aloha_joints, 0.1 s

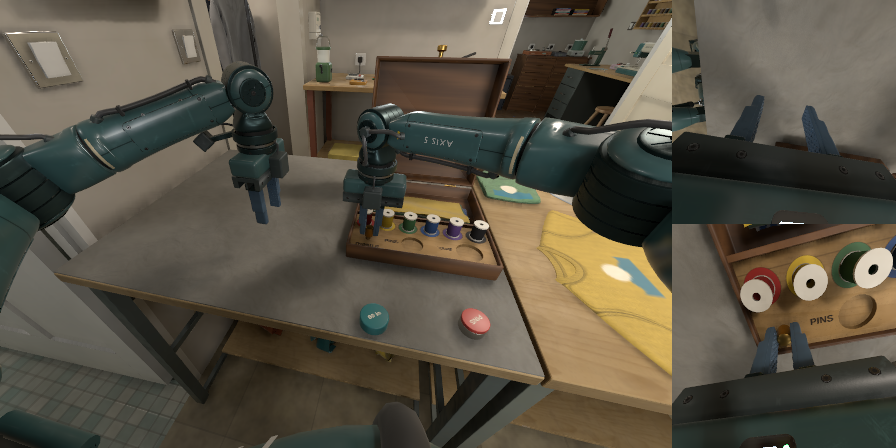R joints 102 -1 -104 57 -72 84 56, 536 35 58, 0 1 -100, 0 -100 -1, 17. L joints 93 45 -77 94 93 -106 -41, 485 229 115, 0 1 -100, 100 -1 0, 49. Torso joints 254. Base. Head 12 38. Camera 114 18 394, 77 16 -61, 21 -98 0
[1.623, 0.784, -1.344, 1.639, 1.621, -1.842, -0.720, 0.44, 1.781, -0.018, -1.821, 1.000, -1.250, 1.472, 0.979, 0.15, 0.254, 0.000, 0.000, 0.000, 0.208, 0.662]

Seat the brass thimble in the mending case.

[1.623, 0.784, -1.344, 1.639, 1.621, -1.842, -0.719, 0.44, 1.775, -0.018, -1.824, 1.002, -1.254, 1.466, 0.980, 0.14, 0.254, 0.000, 0.000, 0.000, 0.208, 0.662]
